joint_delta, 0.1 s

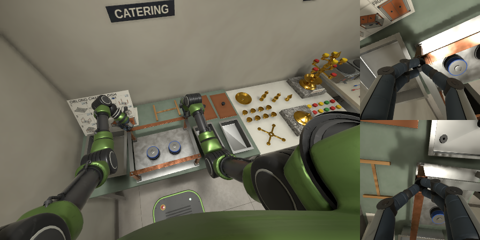R joints -1 15 84 9 -60 167, 626 -195 215, 0 0 -100, -97 -22 0, 3, tips 0 -10 145, 12 10 146, -12 10 147. L joints 4 33 57 34 -110 62, 621 203 215, 1 1 -100, -49 -87 -1, 3, tips 0 12 146, 12 -9 146, -12 -8 146. Torso joints 835. Base. Camera 97 -17 1026, 52 -13 -85, -25 -97 0

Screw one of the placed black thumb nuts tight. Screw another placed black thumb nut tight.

R497500491491512514504t500496502i500501500m500500500 L500507478499502484502t500498499i500497502m500495502 T499 B500500500
